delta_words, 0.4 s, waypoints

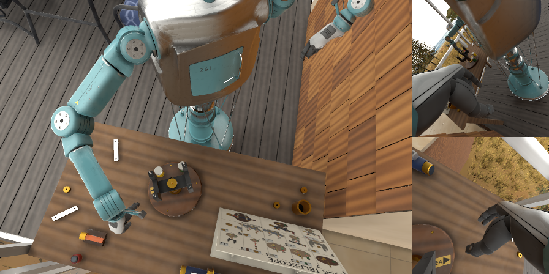R -243 967 53, 23 90 38, -47 44 -77, 64, tips 15 7 125, 21 86 126, 4 87 125. L 424 816 644, 0 100 0, 83 0 56, 33, tips 15 -14 124, 15 -80 125, 6 -44 74. Base. Camera 1122, 2 94 34, 100 -2 0

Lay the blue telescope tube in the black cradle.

R right 1 ccw 1 close 1t500500500i500500500m500500500 L right 1 near 1 close 1t500500500i500500500m500500500 B562508548
